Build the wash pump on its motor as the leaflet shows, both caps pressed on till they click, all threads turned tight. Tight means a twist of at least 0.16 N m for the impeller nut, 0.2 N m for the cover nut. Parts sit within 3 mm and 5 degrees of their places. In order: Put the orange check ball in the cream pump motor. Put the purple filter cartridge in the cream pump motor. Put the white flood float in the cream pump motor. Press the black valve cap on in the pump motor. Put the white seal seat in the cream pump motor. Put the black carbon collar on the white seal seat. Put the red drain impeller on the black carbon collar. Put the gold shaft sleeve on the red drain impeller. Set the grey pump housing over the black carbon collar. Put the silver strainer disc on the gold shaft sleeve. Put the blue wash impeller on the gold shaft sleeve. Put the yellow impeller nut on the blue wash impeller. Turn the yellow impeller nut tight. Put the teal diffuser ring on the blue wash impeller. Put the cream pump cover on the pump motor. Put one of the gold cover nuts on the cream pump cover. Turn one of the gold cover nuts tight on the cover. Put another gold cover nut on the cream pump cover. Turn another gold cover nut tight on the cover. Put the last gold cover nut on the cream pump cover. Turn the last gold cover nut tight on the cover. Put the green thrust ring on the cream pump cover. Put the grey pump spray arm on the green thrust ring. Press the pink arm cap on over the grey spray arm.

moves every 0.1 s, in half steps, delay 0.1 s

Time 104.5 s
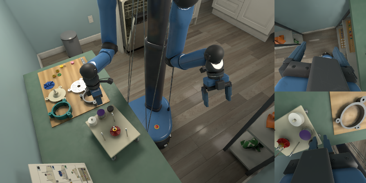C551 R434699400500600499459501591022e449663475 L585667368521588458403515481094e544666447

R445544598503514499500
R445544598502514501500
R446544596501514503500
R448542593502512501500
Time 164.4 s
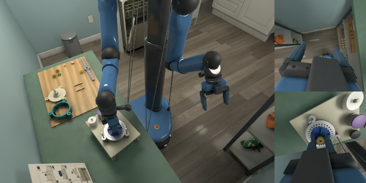C551 R461697354500600500437500578032e457647434 L585674368521588458403515481094e544674447

R500500500500388500500
R500500500500388500500
R500500500500386500500
R501500503500386500500
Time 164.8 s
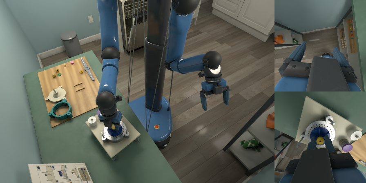C551 R461697354500600500400500492032e457647434 L585674368521588458403515481094e544674447

R501500503500386500500
R500500500500386500500
R500498500500386500500
R500498500500386500500
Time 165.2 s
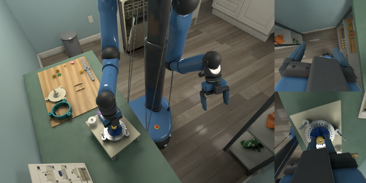C551 R461697354500600500434500425032e457647434 L585674368521588458403515481094e544674447

R500500500500388500500
R500500500500388500500
R500500500500386500500
R500500500500386500500
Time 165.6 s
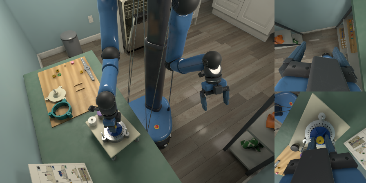C551 R461697354500600500514500401032e457647434 L585674368521588458403515481094e544674447

R500500500500386500500
R500500500500386500482
R500500500500386500500
R499498502500402500500
